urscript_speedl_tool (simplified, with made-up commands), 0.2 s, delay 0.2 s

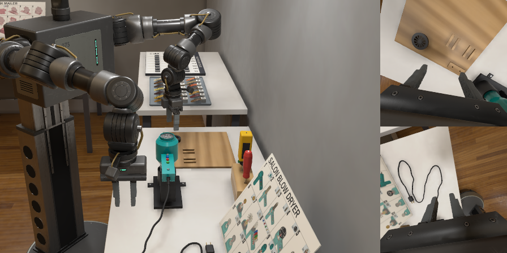R -150 649 922, 0 100 0, -100 0 -7, 29. L -54 755 1627, 0 100 0, 36 0 -93, 78. Base. Camera 900, 1 43 90, 100 -2 0

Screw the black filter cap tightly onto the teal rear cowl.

right: speedl(in_tool([0.000, 0.000, 0.000, 0.00, 0.00, 0.00]), a=5)
right: rq_move(188)
left: speedl(in_tool([0.099, -0.158, 0.114, -0.02, -0.02, -0.56]), a=5)
left: rq_move(75)
set_base([0.000, 0.000, 0.00])
